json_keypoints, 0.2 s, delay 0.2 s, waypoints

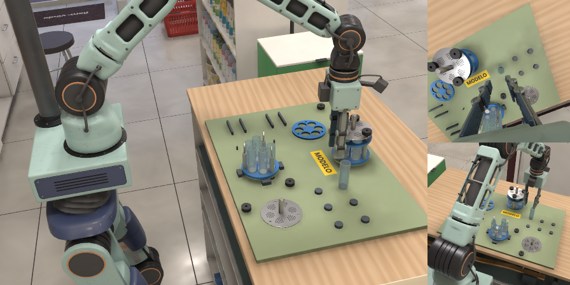R 594 -123 138, -1 0 -100, -20 -98 0, 39. Base. Camera 148 -1032 832, 13 82 -56, 98 -20 -7
{"arm": {"points": [595.0, -123.5, 257.5, 599.8, -94.1, 137.5, 588.2, -152.2, 137.5]}, "base": [0.0, 0.0, 0.000]}

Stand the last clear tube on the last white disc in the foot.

{"arm": {"points": [608.9, -137.0, 250.3, 617.1, -107.6, 130.2, 600.8, -166.5, 130.3]}, "base": [-0.1, 0.0, 0.000]}
